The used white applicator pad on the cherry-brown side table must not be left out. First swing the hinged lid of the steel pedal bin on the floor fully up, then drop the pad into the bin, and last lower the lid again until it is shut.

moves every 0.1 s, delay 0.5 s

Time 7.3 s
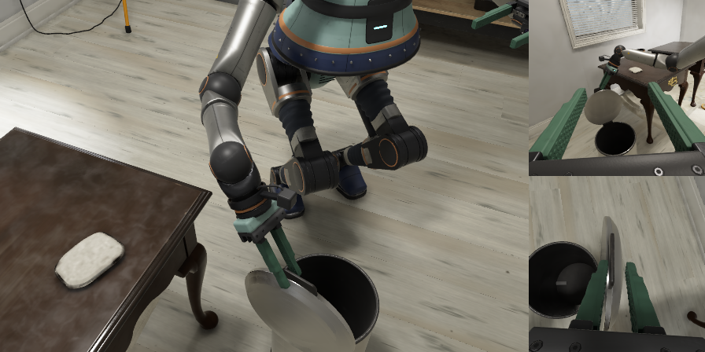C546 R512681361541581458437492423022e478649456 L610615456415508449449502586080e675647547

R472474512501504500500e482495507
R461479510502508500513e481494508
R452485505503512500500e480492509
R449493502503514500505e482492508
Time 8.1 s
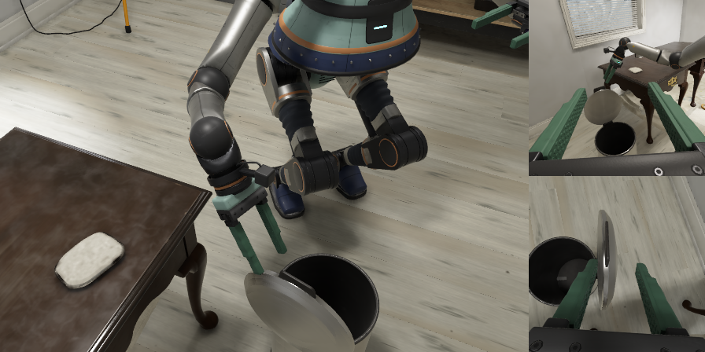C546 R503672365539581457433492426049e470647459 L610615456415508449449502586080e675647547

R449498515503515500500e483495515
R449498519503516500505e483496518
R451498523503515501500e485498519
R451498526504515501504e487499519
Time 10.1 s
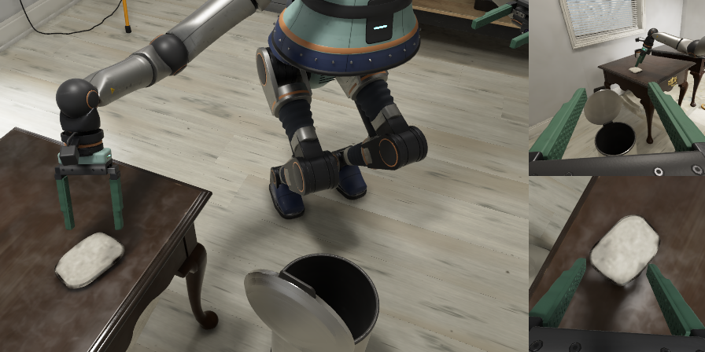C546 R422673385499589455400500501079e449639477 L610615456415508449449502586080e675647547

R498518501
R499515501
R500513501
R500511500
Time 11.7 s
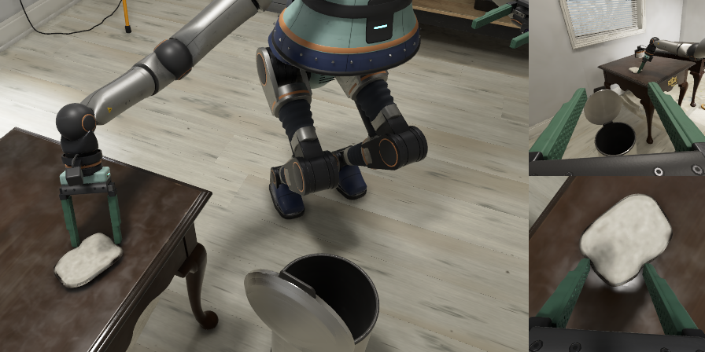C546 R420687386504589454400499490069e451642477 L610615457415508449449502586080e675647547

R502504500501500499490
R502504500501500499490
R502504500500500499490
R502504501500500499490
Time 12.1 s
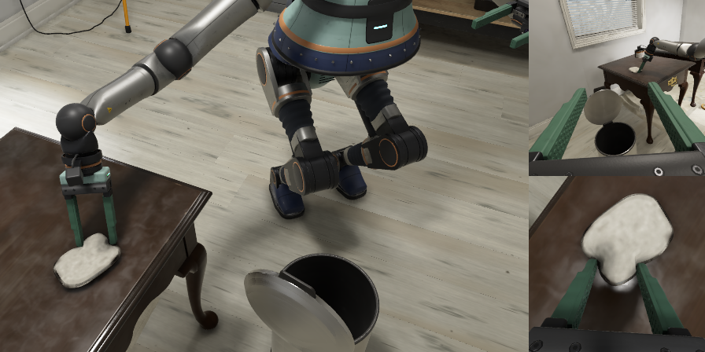C546 R420687386503589454400499490051e450642477 L610615457415508449449502586080e675647547

R502504501501500499490
hold
hold
R501504501501500499490
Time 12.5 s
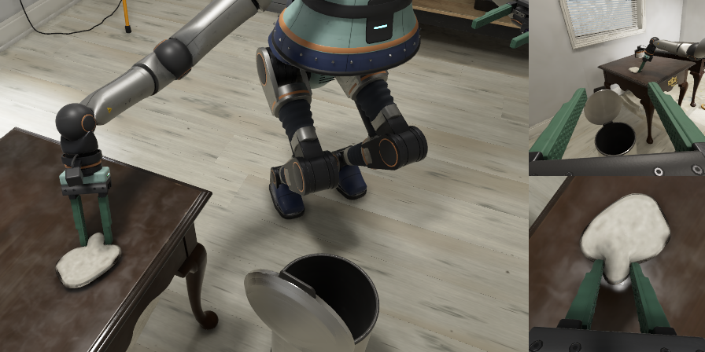C546 R420687386503589454400499491034e451642477 L610615457415508449449502586080e675647547

R501504501501500499490
R502504500501500499507
hold
hold
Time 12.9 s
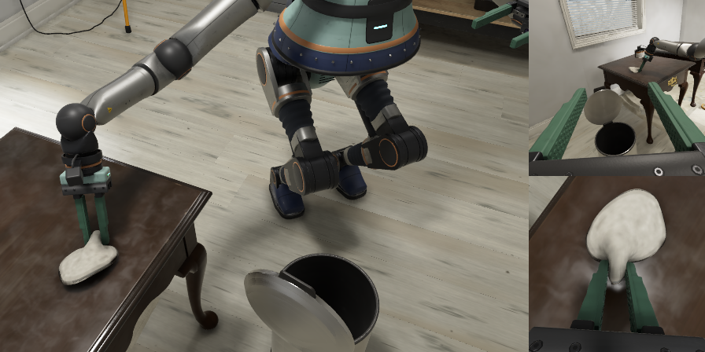C546 R420687386504589454400499491020e451642477 L610615457415508449449502586080e675647547

R500501500500500500497
hold
hold
hold
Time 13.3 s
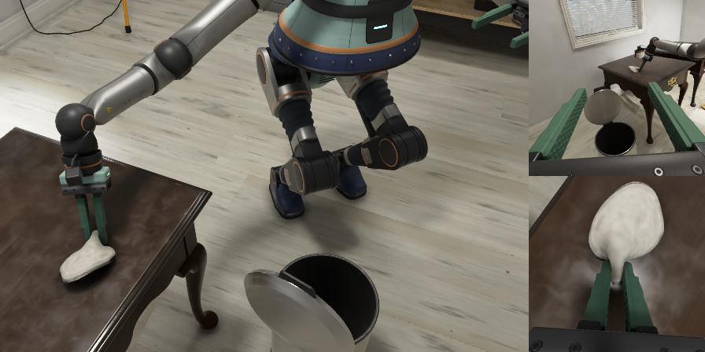C546 R420687386504589454400500491018e451642477 L610615457415508449449502586080e675647547

hold
R502487500
R504471500
R508457500500499500500
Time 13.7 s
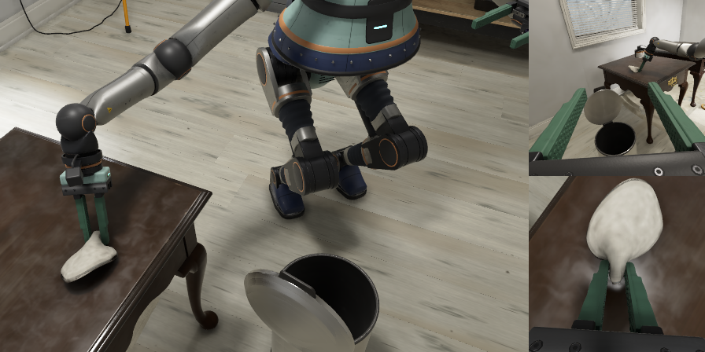C546 R420687386504589454400499491019e450642477 L610615456415508449449502586080e675647547

R513452502500497500500
R522454505500495500500e496493501
R531457507499492499500
R540467509499489499500
R546476512500487499500
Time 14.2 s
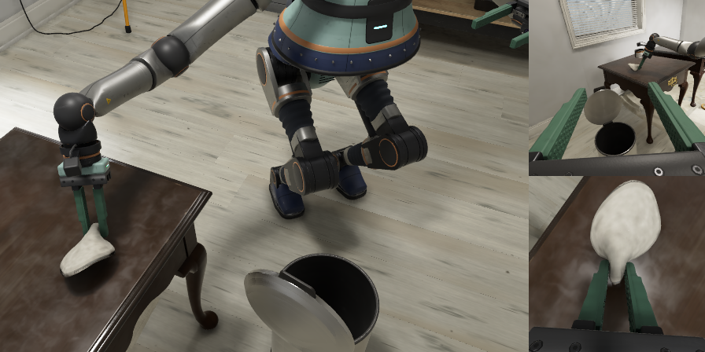C546 R421679386504589454400499491019e449640477 L610615456415508449449502586080e675647547

R551485513500486499500
R553491513500485499500e505511502
R554496512500484499500e507513501
R554500511499484499500e503508504
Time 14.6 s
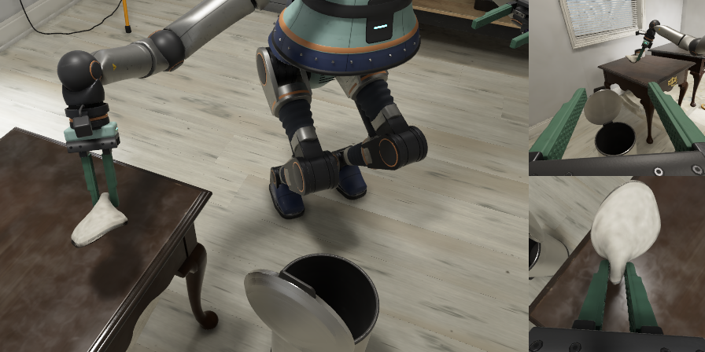C546 R430662388507589454401500484019e447637478 L610615456415508449449502586080e675647547

R554505511499485499500e499502506
R553510510500486498500
R552517508500486498500
R551522505499487498500
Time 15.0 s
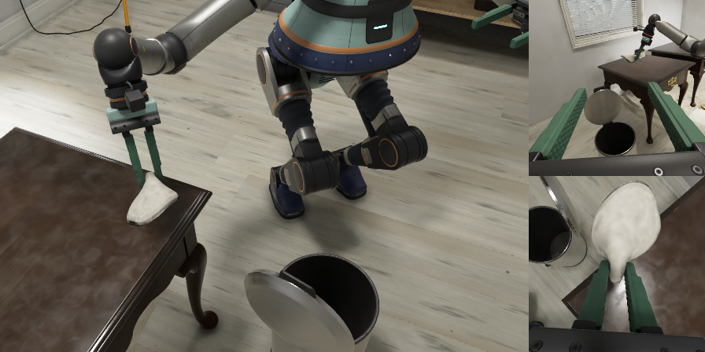C546 R451654393516588456407500464019e448640480 L610615456415508449449502586080e675647547

R548526504499488499500
R545531503499489499500
R540534501499490499500
R538537500500491499500e515517498
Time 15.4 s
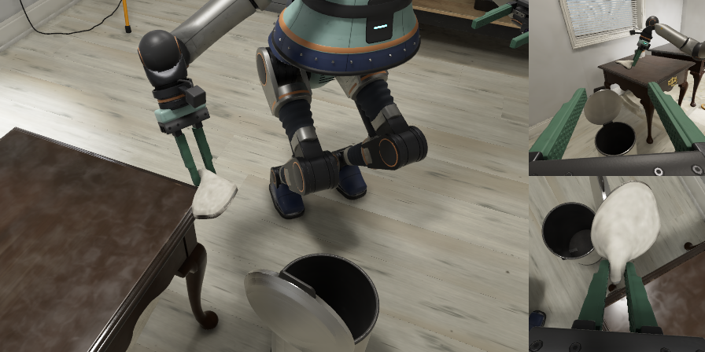C546 R475656398526588461417500445019e449642481 L610615456415508449449502586080e675647547

R535540499500493499500e517519498
R533541498499494499500e518518499
R532542498499494500500e518517499
R532543498499494500500e520516498
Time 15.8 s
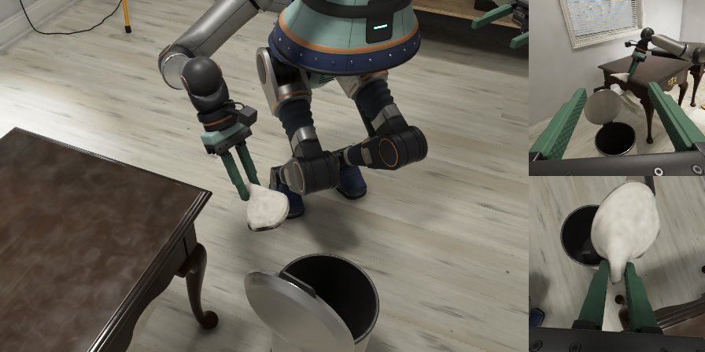C546 R498670400535587466429500429019e452647481 L610615456415508449449502586080e675647547

R531545498500494499500e521516499
R528546498500494499500e522515499
R524547499499495500500e521515500
R520548499499497500500e521514501
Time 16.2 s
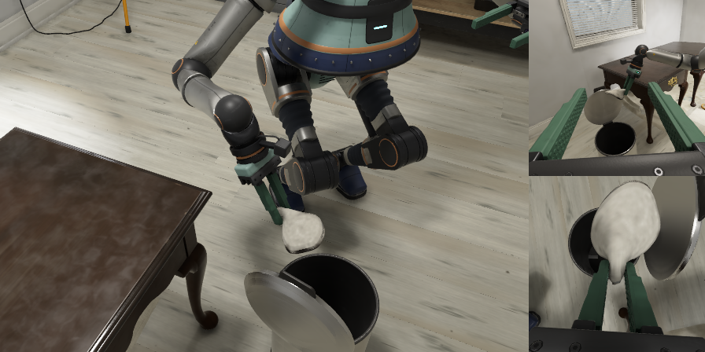C546 R513687399539587470438501422019e459655480 L610615456415508449449502586080e675647547

R513551500500498500500e520512502
R508551500
R504549501
R501542501
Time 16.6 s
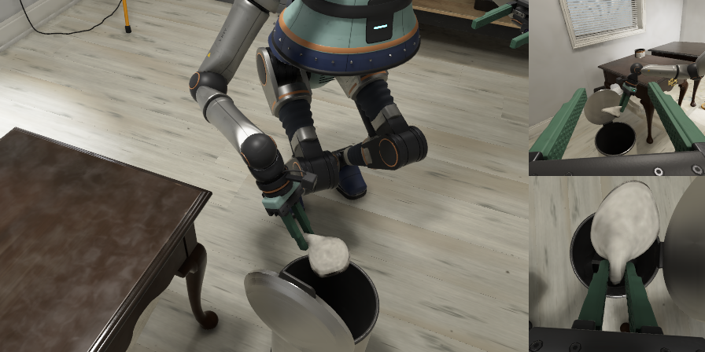C546 R524704398542587473445501417019e468661479 L610615456415508449449502586080e675647547

R500531501
R500519500
R500510500
hold
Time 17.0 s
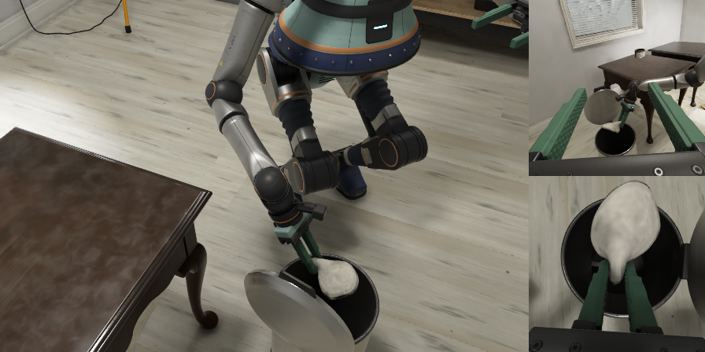C546 R530726398543587475448501415019e477667479 L610615456415508449449502586080e675647547

hold
hold
R500500500500500500536
hold
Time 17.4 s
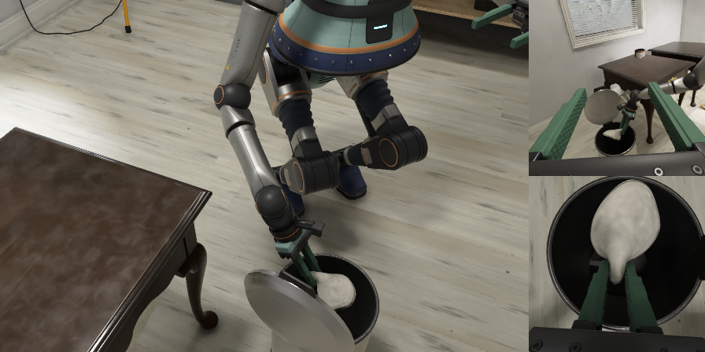C546 R531741398543587474448501415019e482668479 L610615456415508449449502586080e675647547

hold
hold
hold
hold
hold
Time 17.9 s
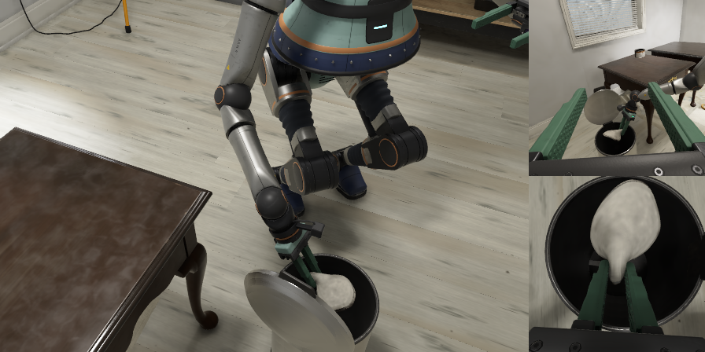C546 R531741398543587474448500415025e482669479 L610615456415508449449502586080e675647547

hold
hold
R499485500
R499469499499501500500e489498504
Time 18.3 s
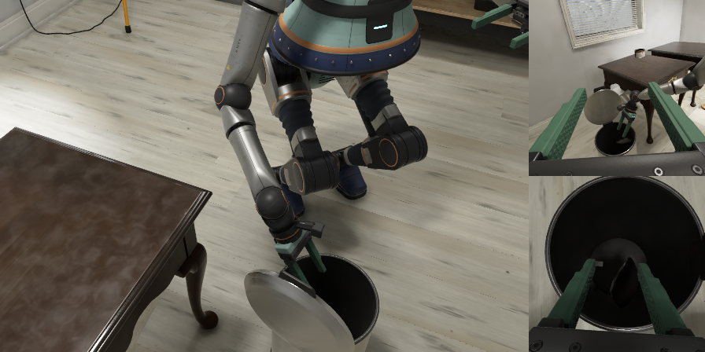C546 R531741398543587474448500415055e482669479 L610615456415508449449502586080e675647547

R498456496e486496503
R498450494499502499497e486493499
R496447490498502499500e487490495
R496447488498502499500e489490491
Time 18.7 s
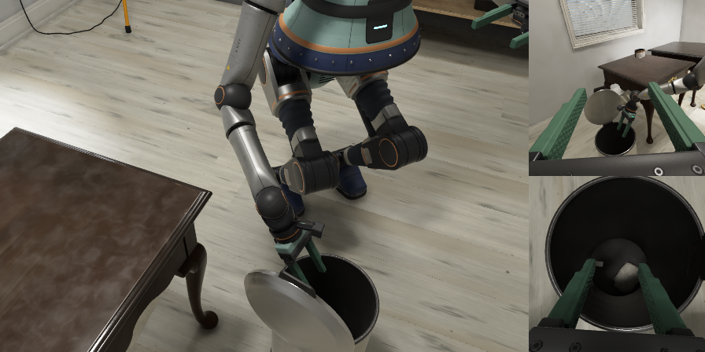C546 R531741398543587474448500415055e482669479 L610615456415508449449502586080e675647547

R496448485498503499500e492489486
R496450483498503499495e495489484
R495450480498503499500e497487481
R493450479498503499497e499486480
